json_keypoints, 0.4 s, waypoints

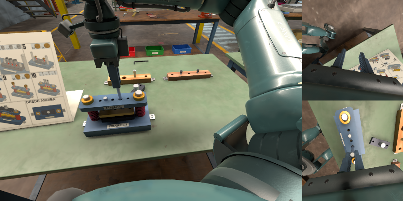R 405 -120 174, 0 -1 -100, 91 -42 0, 12. L 389 360 238, 0 0 -100, 94 34 0, 40. Base. Head -32 43. Camera 100 -44 380, 62 -39 -68, -53 -85 0
{"right": {"points": [405.0, -118.3, 294.5, 389.8, -112.8, 174.5, 419.3, -126.3, 174.5]}, "left": {"points": [389.3, 359.9, 358.5, 416.9, 370.6, 238.4, 360.7, 350.0, 238.6]}, "base": [0.0, 0.0, 0.000], "head": [-0.558, 0.751]}

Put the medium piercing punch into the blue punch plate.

{"right": {"points": [406.6, -114.6, 302.7, 394.6, -109.6, 182.7, 418.6, -120.6, 182.7]}, "left": {"points": [389.3, 359.7, 358.4, 416.9, 370.4, 238.3, 360.7, 349.8, 238.5]}, "base": [0.1, 0.2, 0.000]}
